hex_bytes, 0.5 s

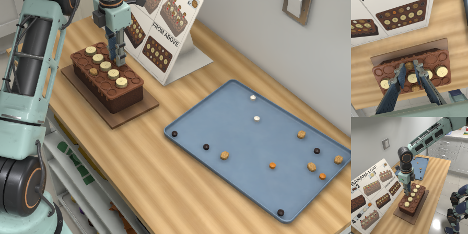R -165 961 1160, 0 100 0, 60 0 -80, 24. Base. Camera 1066, 0 72 69, 100 0 0

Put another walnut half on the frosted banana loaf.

7F8801808800800800B74800800800
